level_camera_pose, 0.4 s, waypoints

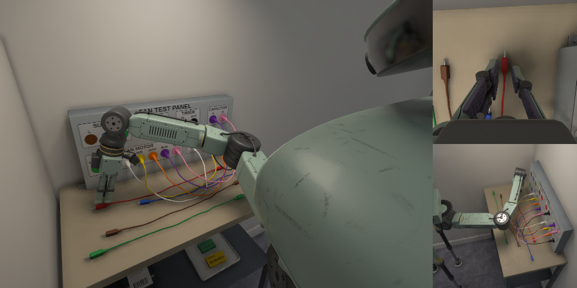R -320 478 544, -25 96 -15, -49 0 87, 22. Base. Camera 529, 3 46 89, 100 -7 0
R420620386475596485451500587022 B500500500

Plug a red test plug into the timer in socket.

R420626386475596486451500587022
